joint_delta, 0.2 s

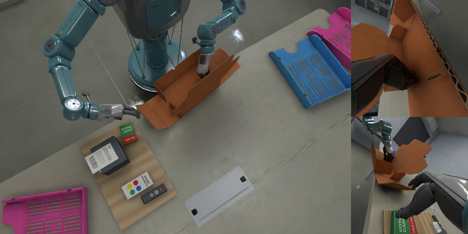R joints 28 66 -7 79 125 -70 -75, 521 -415 840, 23 37 -90, 48 76 44, 79, tips 15 0 125, 21 94 126, 4 93 126. L joints 57 18 -63 111 18 -77 4, 532 8 768, 39 22 -89, -53 85 -2, 0, tips 13 -39 124, 19 -49 124, 3 -52 125. Torso joints 182. Base. Camera 902 -425 1744, -28 18 -94, 55 84 0

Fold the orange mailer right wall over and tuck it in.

R525501469495479494539499t500500500i500500500m500500500 L497500496488504507497500t506469486i501515492m502511494 B500500500
